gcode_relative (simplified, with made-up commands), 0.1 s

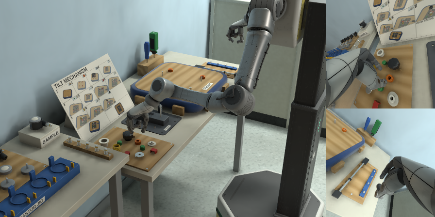R 424 -432 171, 0 0 -100, 100 1 0, 7, tips 17 34 123, 18 68 124, 7 47 80, -11 43 71. L 488 545 70, 0 0 -100, -76 -65 0, 18, tips 15 -27 134, 16 -75 135, 7 -47 80, -11 -43 71. Base. Camera -458 1999 1116, 43 -77 -48, -87 -49 0

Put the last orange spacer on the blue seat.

T2 G91 G1 X0.2 Y-0.3 Z-2.7 A0.0 B0.0 C0.0 S17.6
